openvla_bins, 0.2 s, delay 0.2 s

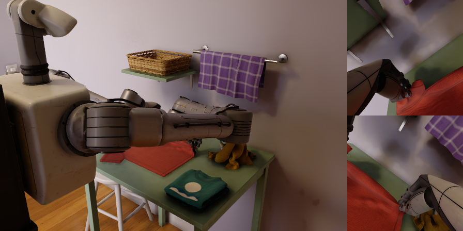R 91 129 1346, 18 81 56, 61 -53 59, 0, tips 17 44 135, 26 54 135, 8 55 136, -11 51 132. L -86 35 1497, 18 81 55, -61 54 -59, 0, tips 17 -41 135, 25 -55 136, 6 -55 135, -11 -52 132. Base. Camera 662, 0 -93 -36

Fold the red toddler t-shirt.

122 130 124 138 132 119 0 128 128 128 128 128 128 128 128 128 128 128 128 118 132 116 139 131 120 0 128 128 128 128 128 128 128 128 128 128 128 128 128 128 128
